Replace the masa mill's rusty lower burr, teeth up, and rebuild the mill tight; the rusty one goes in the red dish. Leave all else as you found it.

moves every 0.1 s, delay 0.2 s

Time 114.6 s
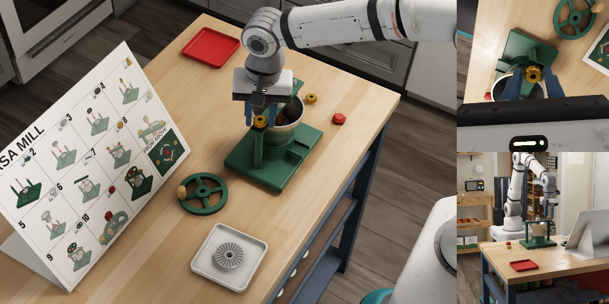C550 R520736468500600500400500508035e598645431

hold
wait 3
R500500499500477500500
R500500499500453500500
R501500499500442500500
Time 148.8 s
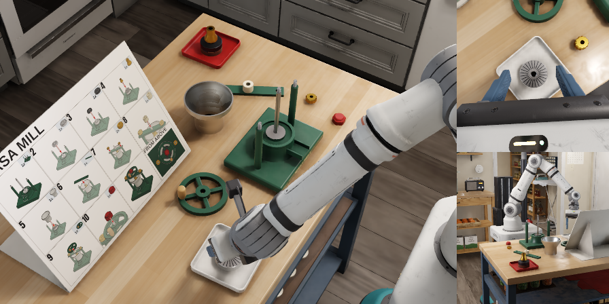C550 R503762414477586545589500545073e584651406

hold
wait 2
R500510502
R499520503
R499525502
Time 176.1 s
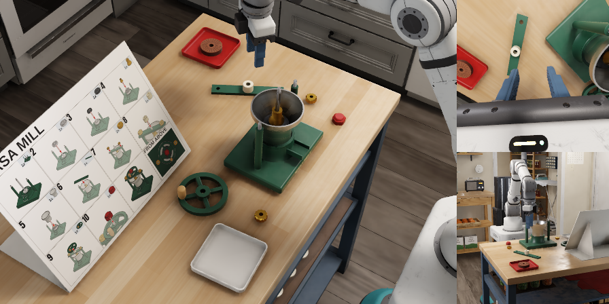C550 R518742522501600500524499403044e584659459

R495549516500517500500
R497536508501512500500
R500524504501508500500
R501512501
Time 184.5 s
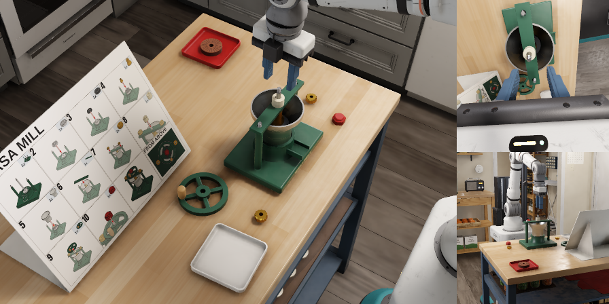C550 R529716478500600500579500439044e607643431

R490502451499505499497
R490523452500505499500
R491538455500505500500
R493550462499505501500
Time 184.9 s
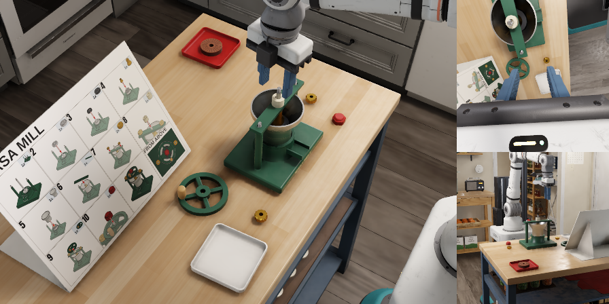C550 R525708460500600500574500433044e610641425

R494557469499506500500
R495562477499506500500
R496563482500506500500
R498562488500505501500
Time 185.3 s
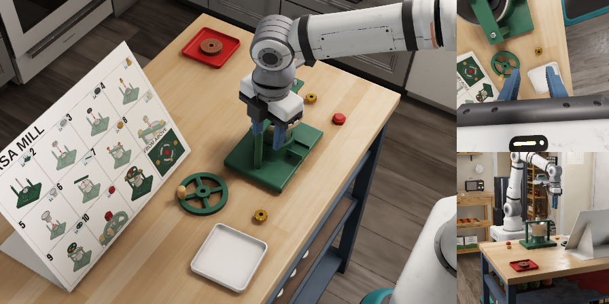C550 R522726444500600500569500427041e607642423

R499560491500505501500
R499552495499505500500
R500542497499504500500
R500532499
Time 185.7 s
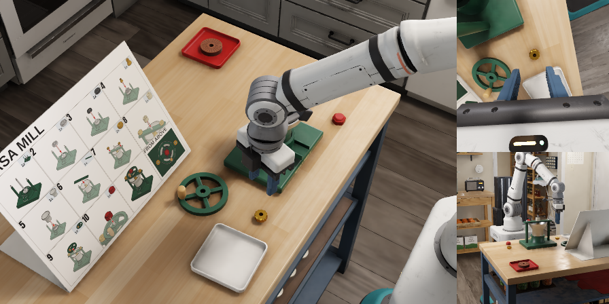C550 R520752438500600501563500422041e597645424

R500523499500502501500
R500512500
hold
hold
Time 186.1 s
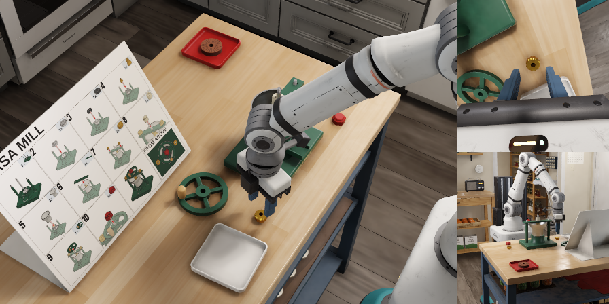C550 R520767437500600500560500420041e589648425

hold
R500511500
R501521500
R500523500
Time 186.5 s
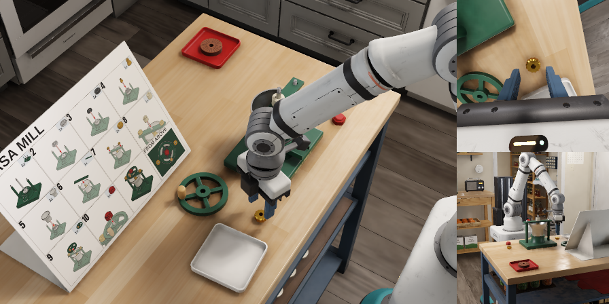C550 R520768437500600500559500419041e588648425

R500516500
R501509500
R500503500
hold
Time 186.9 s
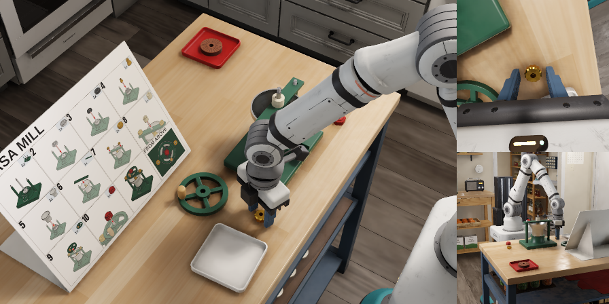C550 R520776437500600500559500419041e583650426

R500499500500500500473
hold
hold
hold
hold
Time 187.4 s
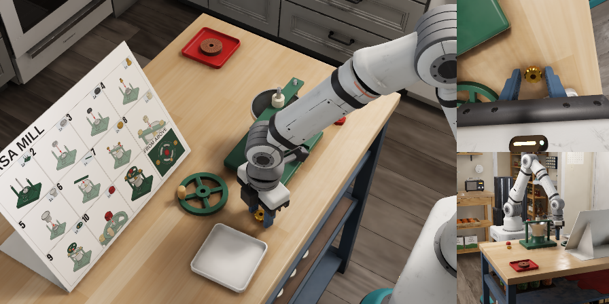C550 R520777437500600500559500419034e583651426

hold
hold
R500500500
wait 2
R500496500
R500488500500497500500
R500471501501481500500
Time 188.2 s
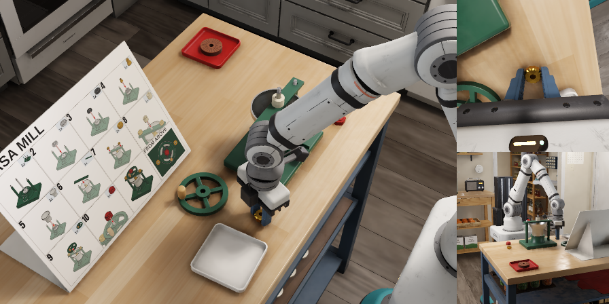C550 R520777437500600500559500419026e583651426

R500454503501463500500
R500442507500451500500
R500437513500446500500
R499437521500443500500
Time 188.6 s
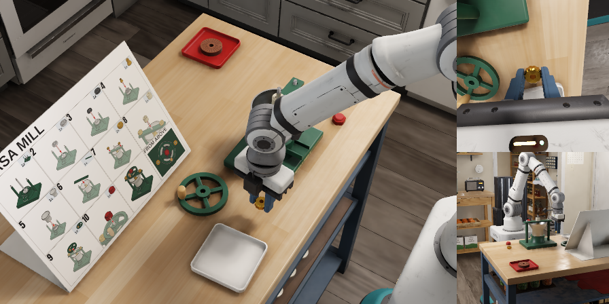C550 R520763438500600500583500445026e590647425

R499441528500443500500
R498449537501444500500
R498459544501446500500
R498474545501453500500
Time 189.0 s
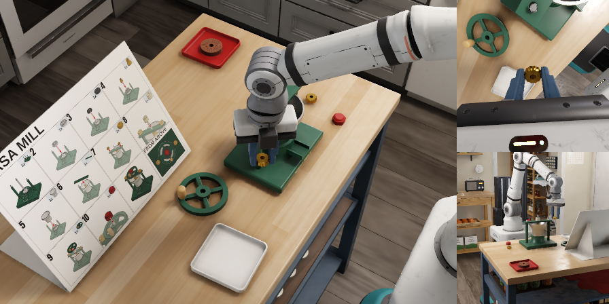C550 R520738448500600499598500521026e601643425

R499490541501461500500
R499502528501472500500
R499508516500481500500
R499507506500490500500
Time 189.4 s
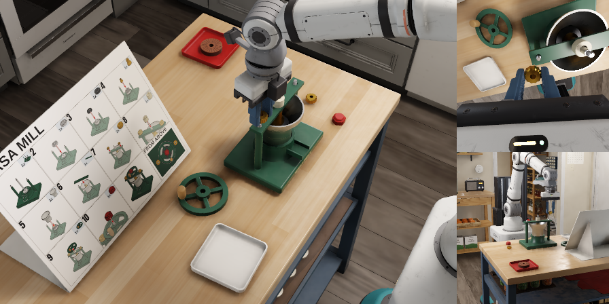C550 R520729465500600500566500575026e601644429

R500503502
hold
hold
R500506500
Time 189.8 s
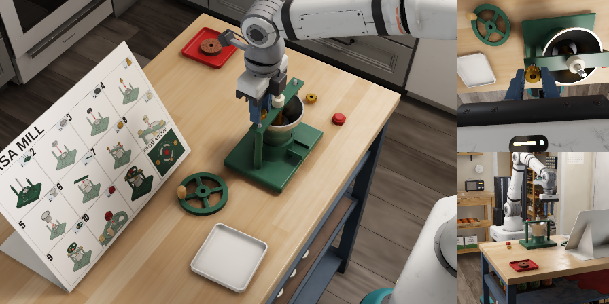C550 R519731468500600500556500583026e600645431

R500512500
R500514500
R500512500
hold
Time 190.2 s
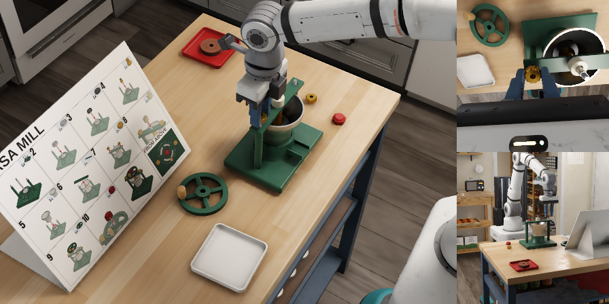C550 R519734468500600500557500582026e599645431

R500502500
hold
hold
R500502500500523500500
R500502500500546500500
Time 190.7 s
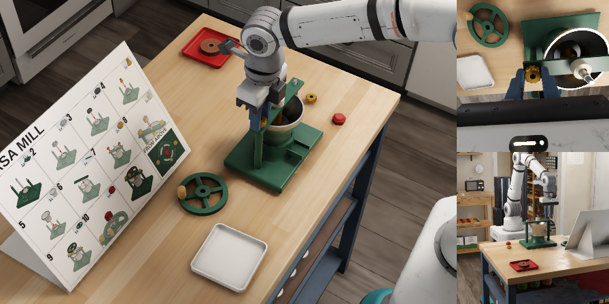C550 R519736467500600500557500582026e598645432

R500502500500558500500
R500502500500559500500
R500502500500559500500
R500502500499559500500
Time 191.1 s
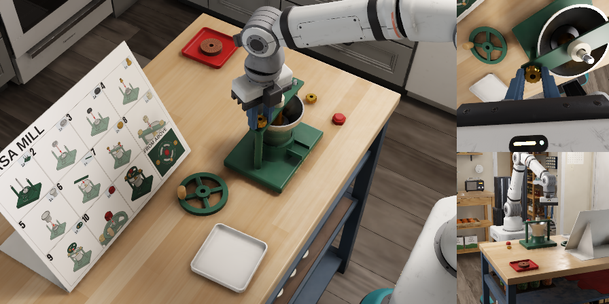C550 R519736467500600500590500544026e598645431

R500502500499559500500
R500502500499559500500
R500502500499559500500
R500502500499559500500
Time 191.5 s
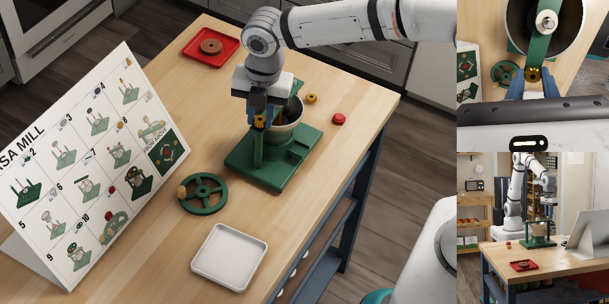C550 R519736467500600500593500463026e598645431

R500502500499559500500
R500502500499559500500
R500502500499559500500
R500502500499559500500
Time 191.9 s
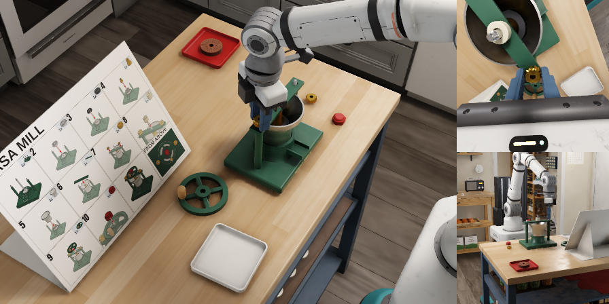C550 R519736467500600500535500406026e598645431

R500502500499559500500
R500502500499559500500
R500502500499559500500
R500502500499559500500
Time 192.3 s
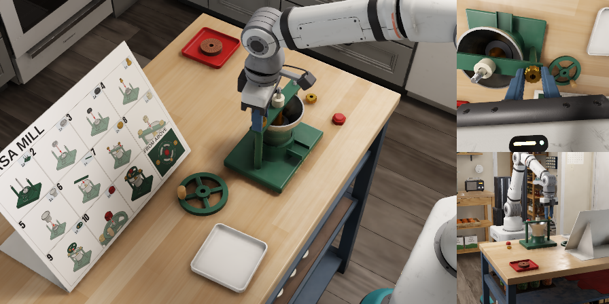C550 R519736467500600501454501411026e598645431

R500502500499559500500
R500502500499559501500
R500502500499559501500
R500502500499559501500
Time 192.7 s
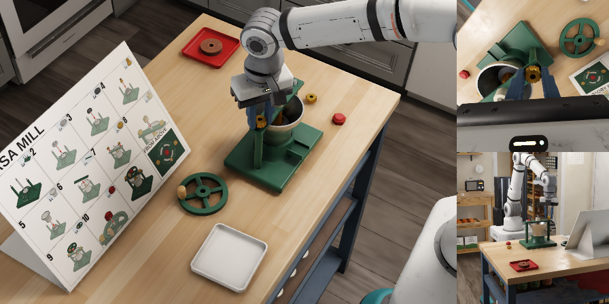C550 R519736467501600501404501474026e598645431

R500502500499559500500
R500502500499559500500
R500502500499559501500
R500502500499559500500
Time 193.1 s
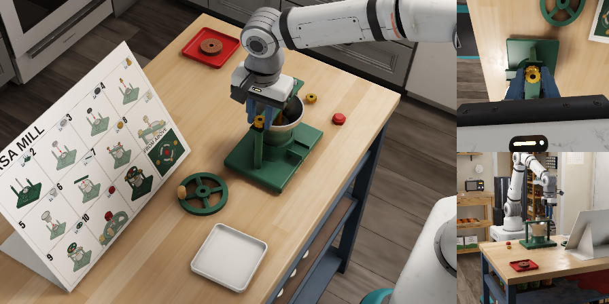C550 R519736467500600500416500554026e598645432

R500502500500559500500
R500502500500556500500
R500502500499542500500
R500502500500525500510
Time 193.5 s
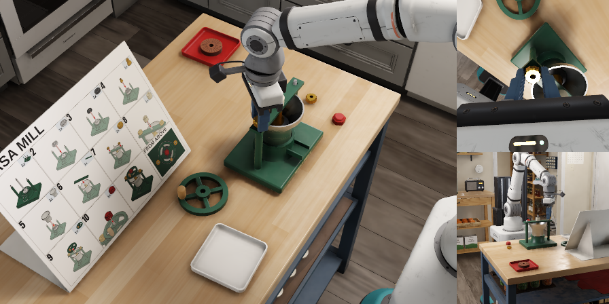C550 R519736467500600500483500599026e598645431

R500502500500511500509
hold
hold
hold
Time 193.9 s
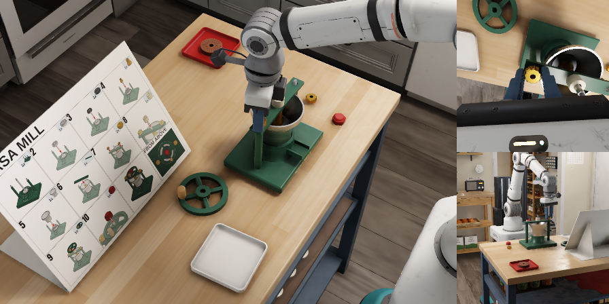C550 R519737467500600501524499597032e598645431

hold
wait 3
R500499500500478500500
R500499500500455500500
R500500500500443500500
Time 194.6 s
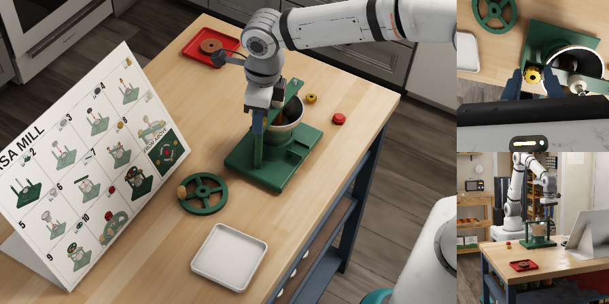C550 R519737467500600500522500597035e598645432

R500500500500443500500
R500500500500443500500
R500499500500442500500
R500500500500442500500
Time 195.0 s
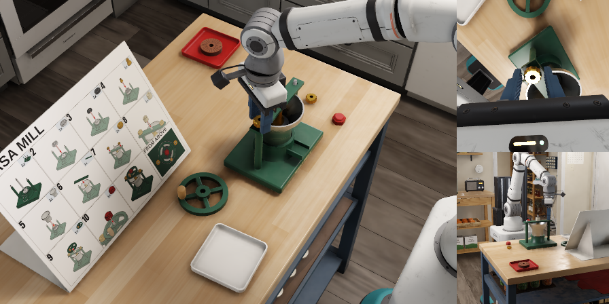C550 R519737467500600500446500584035e598645432

R500500500500443500500
R500500500500443500500
R500499500500442501500
R500499500500442501500
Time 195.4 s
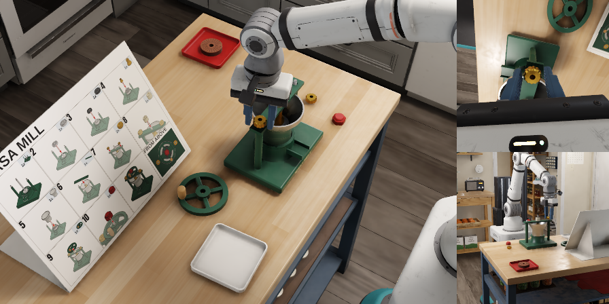C550 R519737467500600500402500518035e598645432

R501500500501443500500
R501500500501443500500
R500500500500443500500
R500499500500443500500
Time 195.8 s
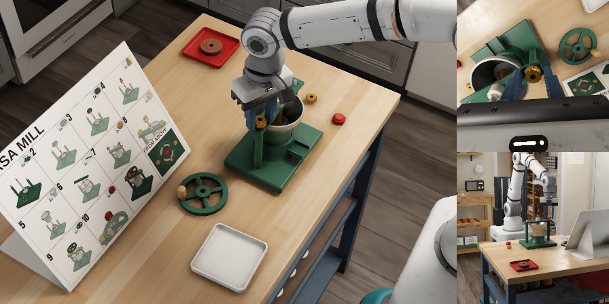C550 R519737467500600500420500440035e598645432

R500500500501442500500
R500500500501442500500
R500500500500443500500
R500500500500443500500
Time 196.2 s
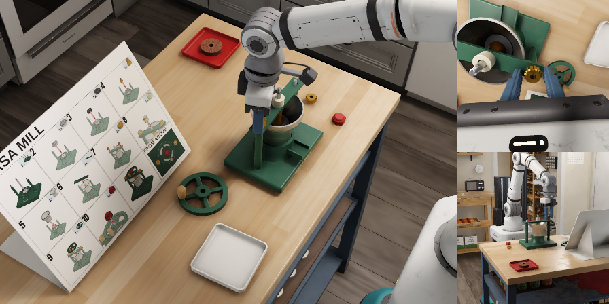C550 R519737467500600500490500401035e598645432

R500499500500442500500
R500499500501442500500
R500500500501443500500
R500500500500443500500
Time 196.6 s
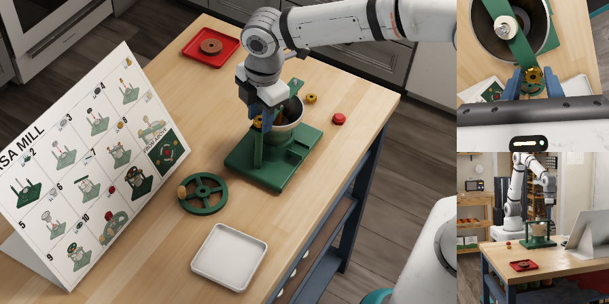C550 R519736467500600500566500425035e598645432

R500499500500443500500
R500499500500443501500
R500500500500442501500
R501500500500442500500
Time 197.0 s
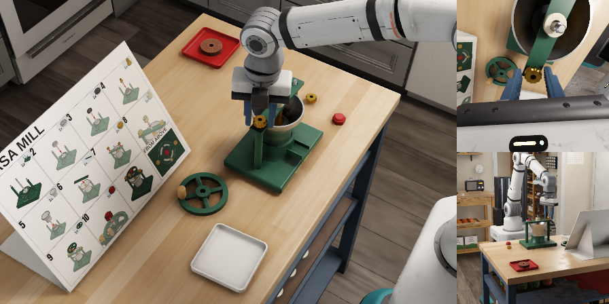C550 R519736468500600500600500497035e598645432

R500500500501446500500
R500499500501466500500
R500499500500486500500
R500500500
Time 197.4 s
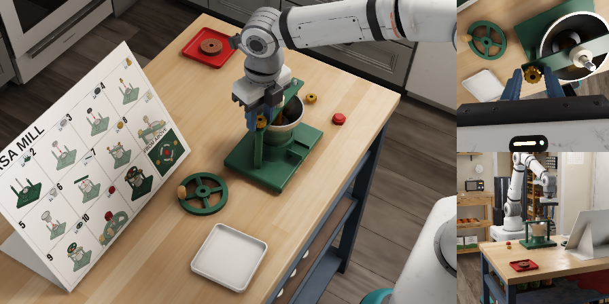C550 R519736468500600500573500568035e598645432

R500501500500500500479
hold
hold
hold
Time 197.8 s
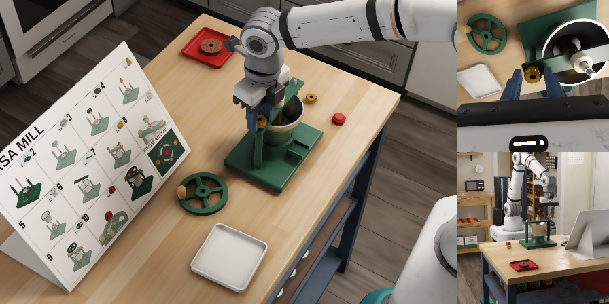C550 R519736468500600500570500572035e598645432

hold
hold
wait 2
R500499500500523500500
R500499500500545500500
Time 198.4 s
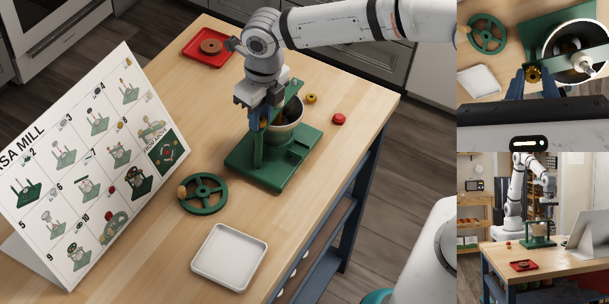C550 R519736467500600500570500572026e598645432

R500500500499556500500
R500500500499556500500
R500499500500556500500
R500499500500556500500
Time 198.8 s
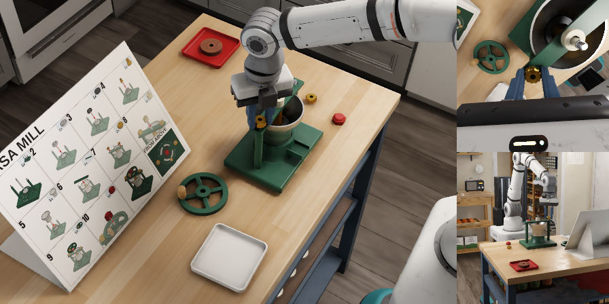C550 R519736467500600500598500519026e598645432

R500499500499557500500
R500499500499557500500
R500499500500556500500
R500499500500556500500
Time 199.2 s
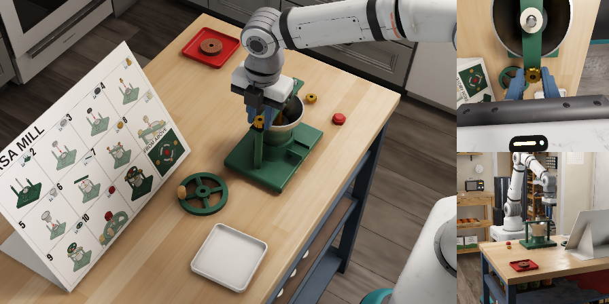C550 R519736467500600500581500442026e598645432

R500500500499557500500
R500500500499557500500
R500500500500556500500
R500500500499556500500
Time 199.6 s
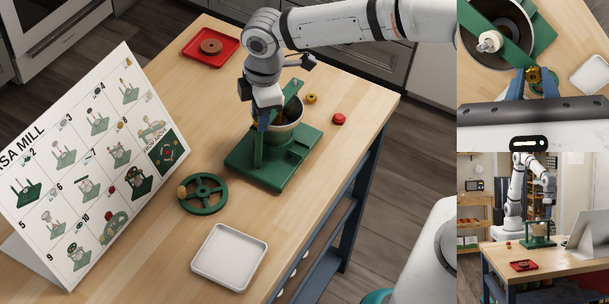C550 R520736467500600500514500401026e598645432

R500499500499557500500
R500499500500557500500
R500499500500556500500
R500499500499556500500
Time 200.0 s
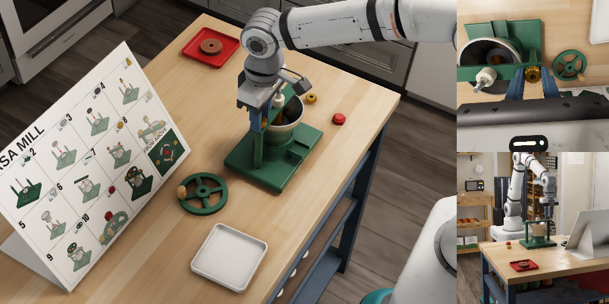C550 R520737467500600500438501421026e598645432

R500499500499557501500
R500499500500557500500
R500500500500556500500
R500500500500556501500
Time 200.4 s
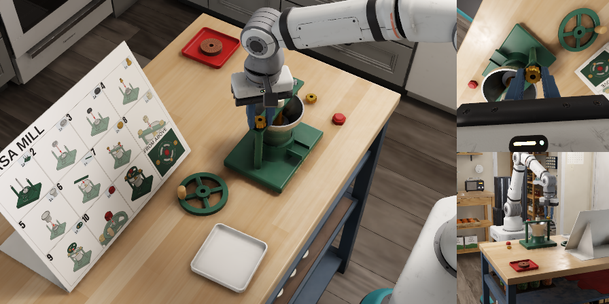C550 R519737467500600500400500490026e598645432

R500500500500556500500
R500500500499557500500
R500499500500557501500
R500499500500556500500
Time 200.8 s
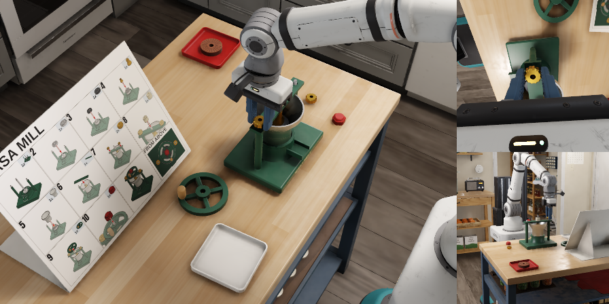C550 R519737467501600500424500565026e598645432

R500499500499556500500
R500499500500554500500
R500499500500540500500
R500499500500524500510
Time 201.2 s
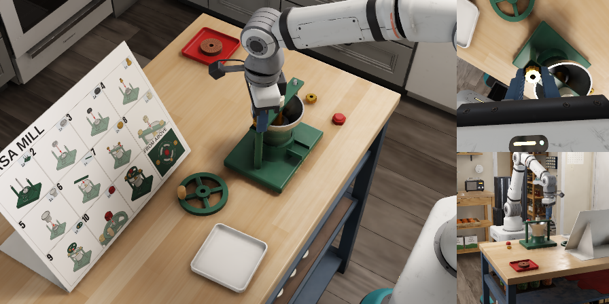C550 R519737467500600500494500600026e598645432

R500499500500511500509
hold
hold
hold
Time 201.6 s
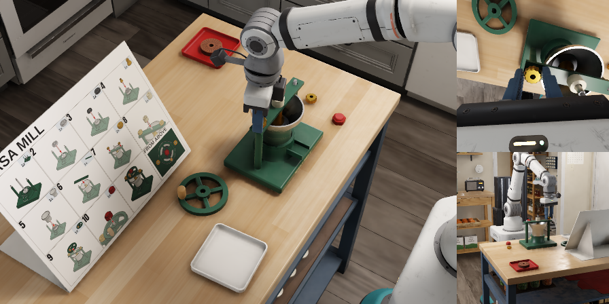C550 R519736467500600500525500597034e598645432

hold
R501500500500477500500
R500500500500454500500
R500500500500443500500
R500500500500443500500
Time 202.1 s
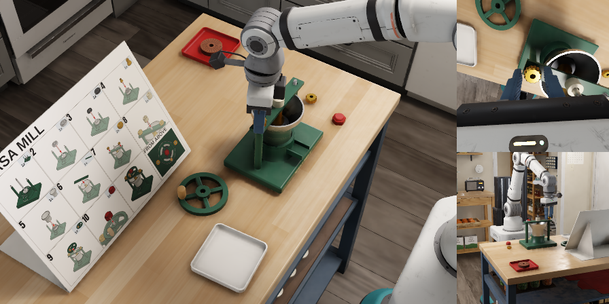C550 R520736467500600500505500600035e598645432

R500500500500443500500
R500500500500442500500
R500500500500442500500
R500500500500443500500
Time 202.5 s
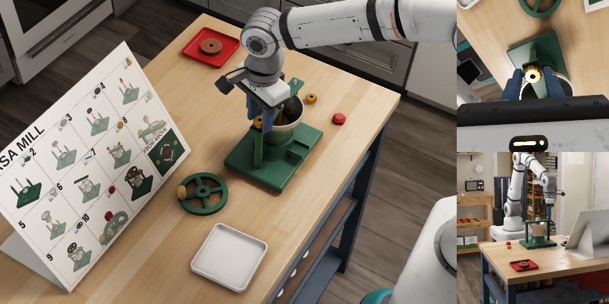C550 R519737467500600500430500572035e598645432

R501500500500443501500
R500500500500442501500
R500499500500442500500
R500500500501443500500
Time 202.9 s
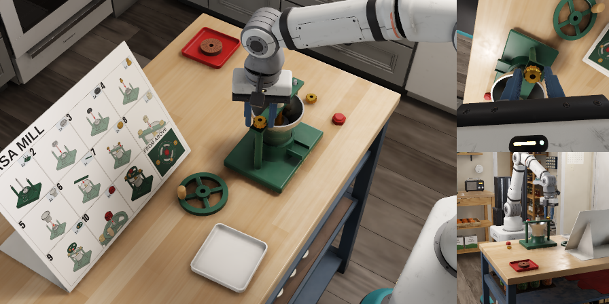C550 R519737468500600500400500497035e598645432

R500500500501443500500
R501499500501443500500
R500500500500442500500
R500500500500442500500
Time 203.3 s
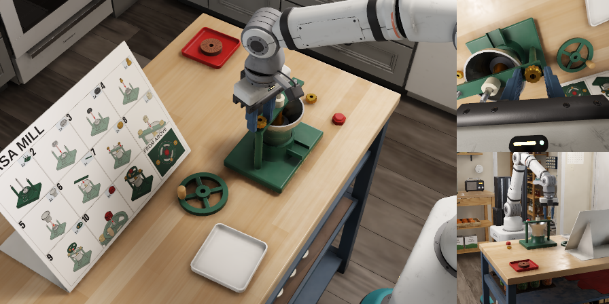C550 R519736468500600500434500425035e598645432

R500500500500443500500
R500499500501443500500
R500500500501443500500
R500500500500442500500
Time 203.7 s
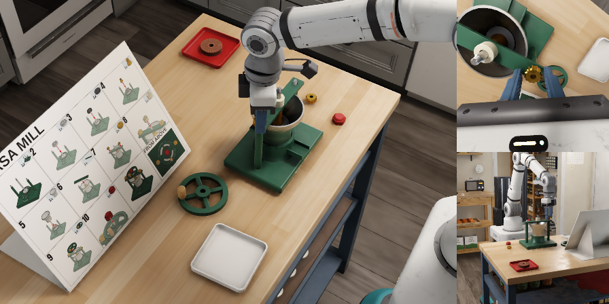C550 R519737467500600500510500400035e598645432

R500500500500442500500
R500500500500443500500
R500500500501443500500
R500499500501443501500
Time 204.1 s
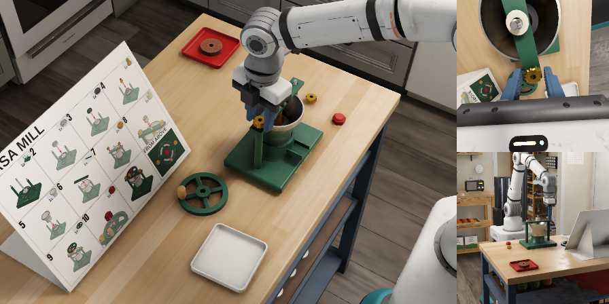C550 R519737468500600500580500440035e598645432

R500499500500442501500
R501500500500442500500
R500500500500443500500
R500500499500447500500
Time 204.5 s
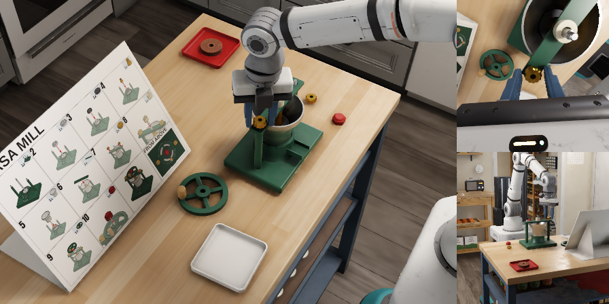C550 R519736468500600500598500518035e598645432

R500500500500465500500
R500500500
hold
R501499500500500500479
